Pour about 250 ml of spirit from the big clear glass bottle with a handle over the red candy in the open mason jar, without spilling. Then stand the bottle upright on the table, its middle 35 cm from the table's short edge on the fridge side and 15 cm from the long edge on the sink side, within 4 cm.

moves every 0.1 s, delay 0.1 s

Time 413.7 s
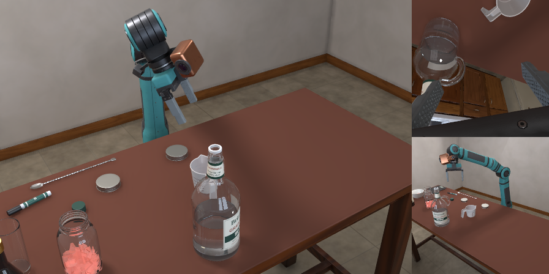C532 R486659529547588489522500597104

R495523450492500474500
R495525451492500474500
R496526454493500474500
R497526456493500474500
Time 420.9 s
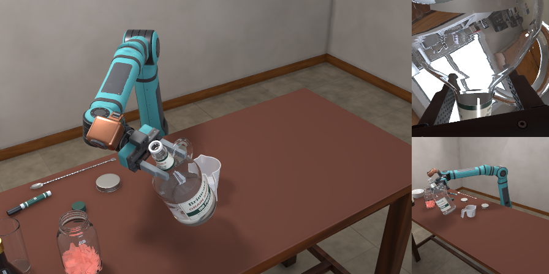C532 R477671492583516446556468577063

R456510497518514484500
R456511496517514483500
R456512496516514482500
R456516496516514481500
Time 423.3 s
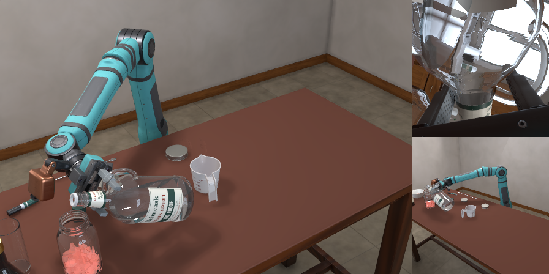C532 R440691484564510424549418530063

hold
hold
hold
hold
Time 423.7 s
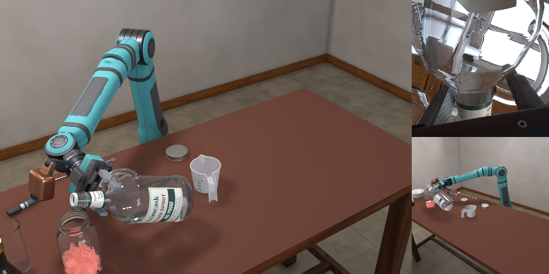C532 R440691484564510424549418530063

hold
hold
hold
hold
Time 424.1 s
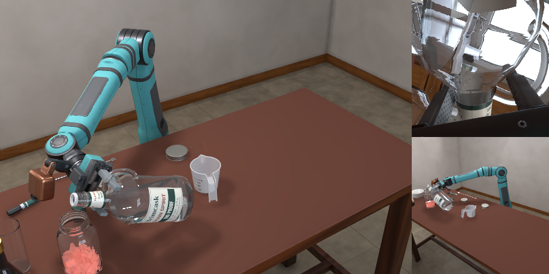C532 R440691484564510424549418530063

hold
hold
hold
hold
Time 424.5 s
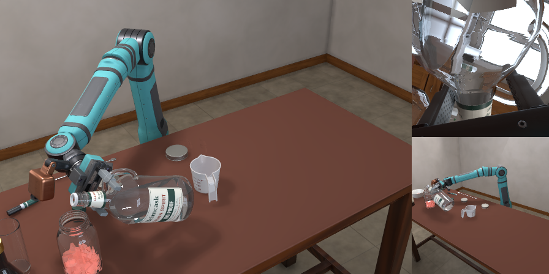C532 R440691484564510424549418530063

hold
hold
hold
hold
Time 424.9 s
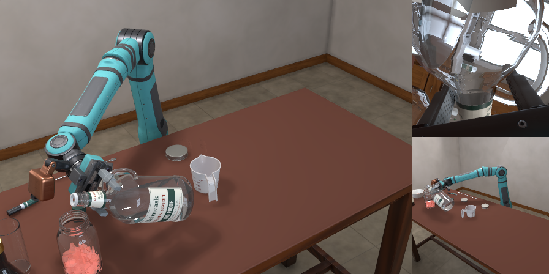C532 R440691484564510424549418530063

hold
hold
hold
hold
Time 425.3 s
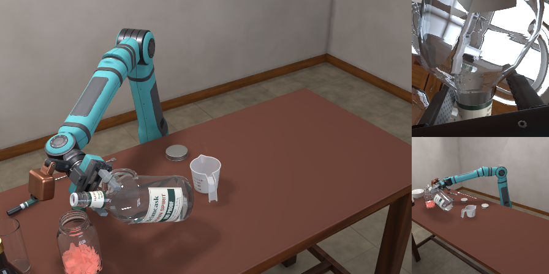C532 R440691484564510424549418530063

hold
hold
hold
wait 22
R504494503504500491500
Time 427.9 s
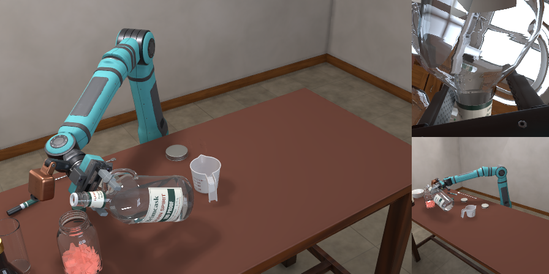C532 R440691484564510424549418530063

R509493503505501489500
R510493503507501486500
R507493503509500484500
R503494503510499482500
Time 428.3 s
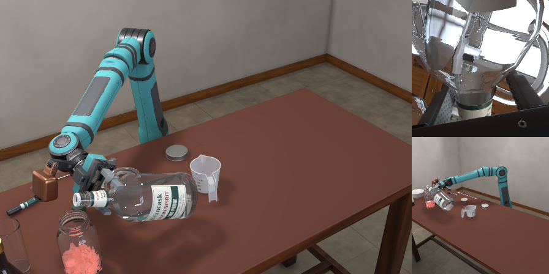C532 R442690485564509424544414527063

R500493503510499481500
R499493502510500482500
R499493501510501483500
R499493501509500484500
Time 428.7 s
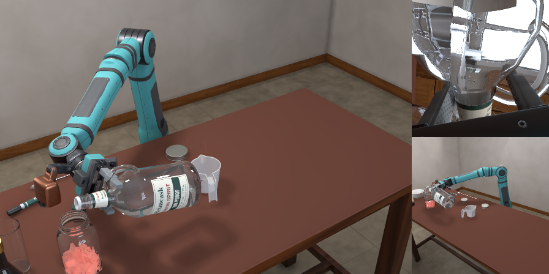C532 R443689485566506425532408520063

R498493501509500484500
R498493501508500485500
R498492501507500486500
R498491501507501488500
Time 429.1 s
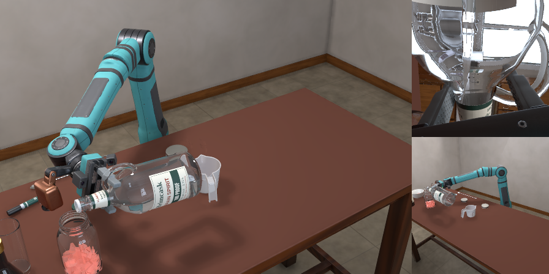C532 R442689485566505425523404515063

R499492502506500489500
R499492502506500490500
R499493501505500490500
hold
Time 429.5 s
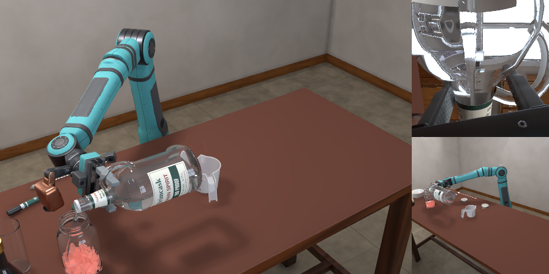C532 R442688485566504425519402512063

R499494501504500492500
hold
hold
hold
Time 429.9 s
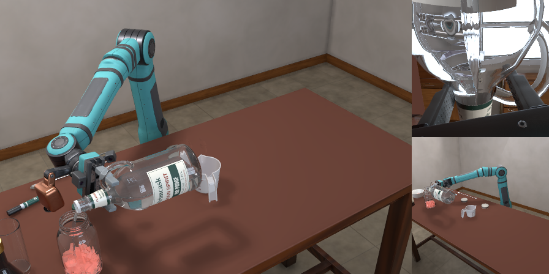C532 R442687485566504425518402511063

R499495501503500493500
hold
hold
R499495502
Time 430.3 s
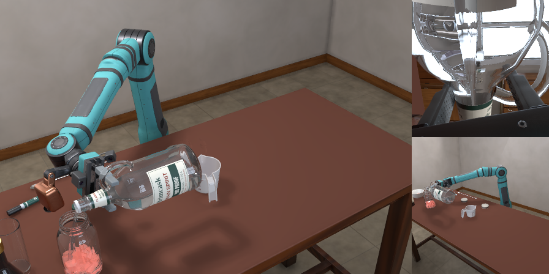C532 R442687484566504425517402511063

hold
hold
hold
hold
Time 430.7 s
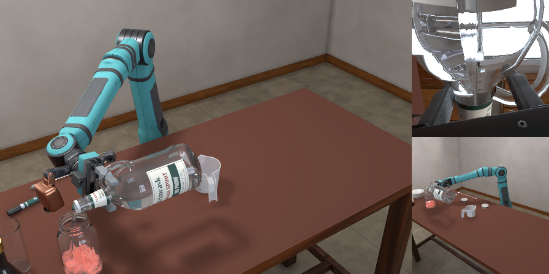C532 R442687485566503425517402511063

hold
hold
hold
hold
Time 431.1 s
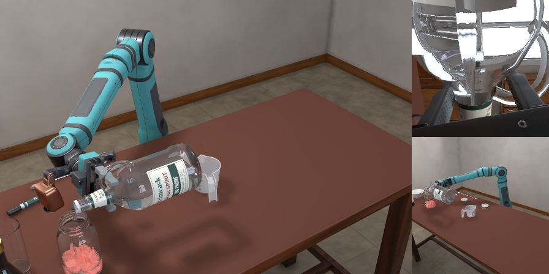C532 R442687485566503425517402511063

hold
hold
hold
hold
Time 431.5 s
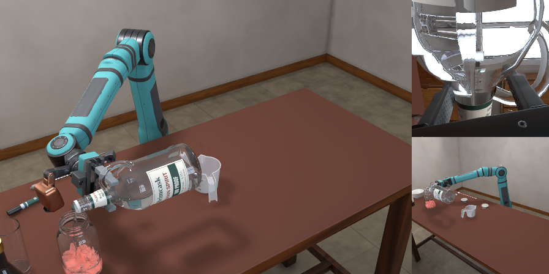C532 R442687485566503425517402511063

hold
hold
hold
hold
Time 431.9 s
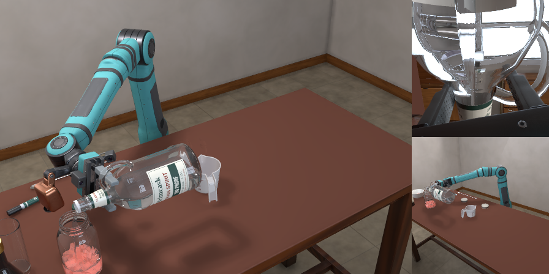C532 R442687485566503425517402511063

hold
hold
hold
R499495502504500493500
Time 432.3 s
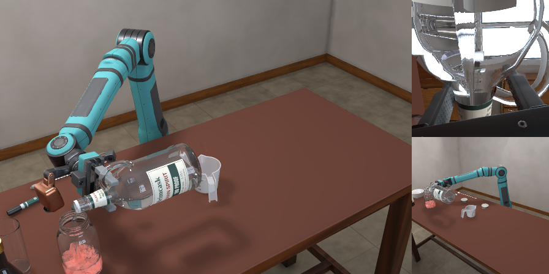C532 R442687485566503425517402511063

R499495502504500492500
hold
R499494501
R499494501504500493500
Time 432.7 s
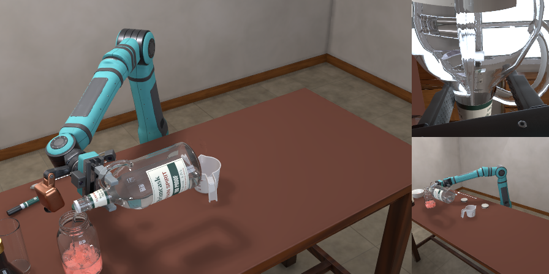C532 R442687485567503425516402510063

hold
R499495501504500492500
hold
hold
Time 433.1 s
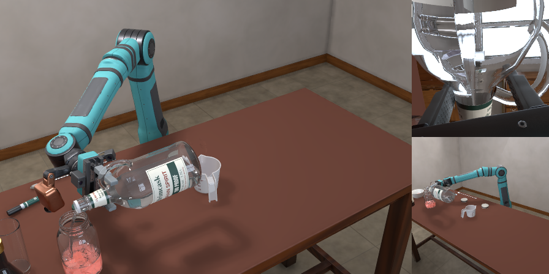C532 R442687484567503425515402509063

R499495502
hold
hold
hold
